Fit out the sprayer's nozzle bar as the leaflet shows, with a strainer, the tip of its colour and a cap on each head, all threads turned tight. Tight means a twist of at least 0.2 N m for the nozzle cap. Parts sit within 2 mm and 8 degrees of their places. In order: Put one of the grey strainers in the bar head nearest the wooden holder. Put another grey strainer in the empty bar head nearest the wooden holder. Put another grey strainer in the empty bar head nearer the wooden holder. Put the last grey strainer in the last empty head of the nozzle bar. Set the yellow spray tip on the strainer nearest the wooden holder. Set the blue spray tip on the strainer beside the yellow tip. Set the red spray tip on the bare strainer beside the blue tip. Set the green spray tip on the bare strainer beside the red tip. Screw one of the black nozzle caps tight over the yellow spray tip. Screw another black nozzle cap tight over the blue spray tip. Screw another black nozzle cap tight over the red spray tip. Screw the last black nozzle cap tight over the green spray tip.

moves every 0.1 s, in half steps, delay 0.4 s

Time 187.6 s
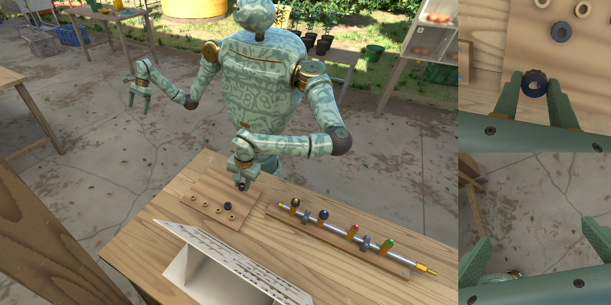C542 R381664515471588462420500561110e447667543 L516672393499600500412499547031e588616395

L600498450500462500500
L600502450501462499500
L603500450501462499500
L602498452500462500500
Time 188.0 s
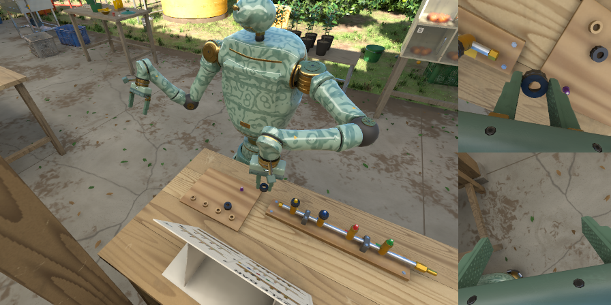C542 R381664515471588462420500561110e447667543 L536664384499600500402499521031e607609398

L599500452499464499500
L599500452499464499500
L600500450500464500500
L600500450500462500500
